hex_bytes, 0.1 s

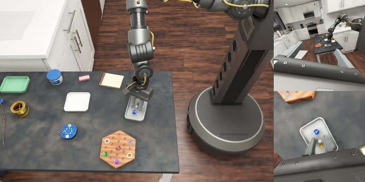R -34 854 498, -15 95 -26, -87 0 49, 26. L 639 462 324, -99 7 10, 12 41 91, 110. Camera 875, -3 83 56, 100 4 0

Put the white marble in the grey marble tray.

8038017C2800800800C36800800800800800800000
